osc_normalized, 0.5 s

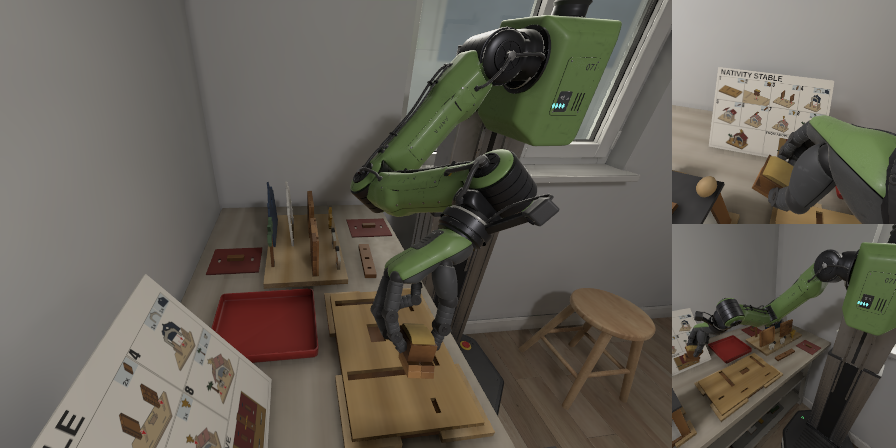R 469 -453 234, 47 -9 -88, -18 -98 1, 27, tips 15 25 124, 24 67 125, 6 67 125, -10 41 60. Base. Camera 695 -608 536, -85 18 -50, 19 98 4

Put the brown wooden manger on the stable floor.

[-0.201, 0.019, -0.185, -0.060, 0.080, 0.096, 0.74, 0.000, 0.000, 0.000, 0.000, 0.000, 0.000, 0.000, 0.000, 0.000, 0.000, 0.000, 0.000, 0.000, 0.000, -0.003]
